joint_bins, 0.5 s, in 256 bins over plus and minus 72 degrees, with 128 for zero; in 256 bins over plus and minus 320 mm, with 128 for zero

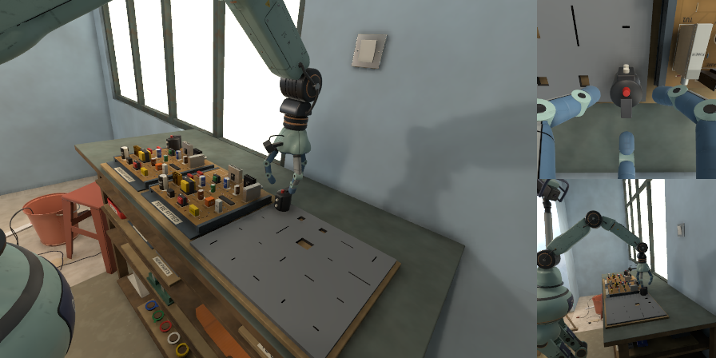R joints 3 43 81 1 49 -63, 576 -32 902, 0 0 -100, 51 86 0, 62, tips 0 -40 147, 34 20 147, -33 19 146. Torso joints 291. Base. Camera 64 -404 1197, 69 59 -42, 68 -73 9

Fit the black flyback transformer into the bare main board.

128 133 128 128 123 128 104 128 129 128 127 127 128 129 127 128 128 128 128 128
